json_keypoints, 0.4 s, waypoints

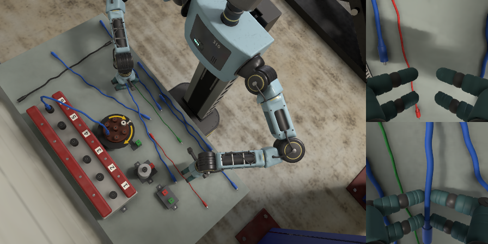R 379 -185 25, 0 0 -100, 99 -17 0, 4, tips 19 -9 109, 19 11 109, -19 10 109, -19 -10 108. L 388 345 64, 0 0 -100, -99 13 0, 20, tips 19 18 109, 19 -18 109, -19 -18 109, -19 18 109. Base. Camera 710 322 1263, -33 -14 -93, -76 62 17
{"right": {"points": [379.1, -185.6, 144.6, 367.0, -183.4, 24.7, 390.3, -187.4, 24.6], "thumb": [18.5, -9.2, 109.4], "index": [18.6, 10.7, 109.3], "middle": [-18.6, 10.1, 108.5], "ring": [-18.6, -9.7, 108.4]}, "left": {"points": [387.6, 345.1, 183.7, 367.6, 347.8, 63.7, 407.6, 342.7, 63.7], "thumb": [18.6, 18.3, 109.5], "index": [18.6, -18.2, 109.1], "middle": [-18.6, -18.4, 109.2], "ring": [-18.6, 18.2, 109.0]}, "base": [0.0, 0.0, 0.000]}

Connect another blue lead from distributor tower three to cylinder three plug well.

{"right": {"points": [379.5, -185.9, 144.5, 369.2, -184.0, 24.6, 388.9, -187.3, 24.5], "thumb": [18.5, 0.2, 102.1], "index": [18.6, -3.4, 98.6], "middle": [-18.6, -3.9, 97.8], "ring": [-18.6, 2.7, 98.4]}, "left": {"points": [462.5, 274.3, 163.9, 442.5, 277.0, 43.9, 482.5, 271.9, 43.9], "thumb": [18.6, 19.1, 109.0], "index": [18.6, -19.0, 109.0], "middle": [-18.6, -18.3, 109.3], "ring": [-18.6, 18.1, 109.0]}, "base": [0.2, 0.2, 0.000]}
